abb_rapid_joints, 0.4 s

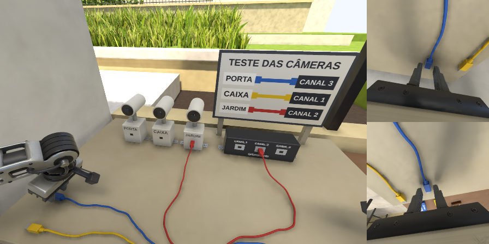R joints 33 89 -48 116 -116 89 -56, 323 -491 30, -3 -38 -92, 100 -9 0, 28. L joints 64 68 -76 114 -127 101 -56, 402 400 30, 8 48 -88, -98 17 0, 28. Torso joints 385. Base. Camera 130 7 442, 86 6 -50, 8 -100 0
T_ROB_R: MoveAbsJ [32.9,89.3,-47.7,115.5,-116.1,89.3,-55.6], vmax, fine, tool0;
T_ROB_R: g_MoveTo 27.8;
T_ROB_L: MoveAbsJ [63.7,67.7,-75.8,113.6,-126.8,101.1,-56.0], vmax, fine, tool0;
T_ROB_L: g_MoveTo 27.8;
Set_torso [384.5];
Set_base [0.0,0.0,0.0];

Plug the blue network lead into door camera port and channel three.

T_ROB_R: MoveAbsJ [31.7,88.4,-48.7,114.8,-117.7,87.7,-55.0], vmax, fine, tool0;
T_ROB_L: MoveAbsJ [62.3,67.4,-76.6,113.1,-128.2,99.4,-55.6], vmax, fine, tool0;
Set_base [0.1,0.0,0.0];
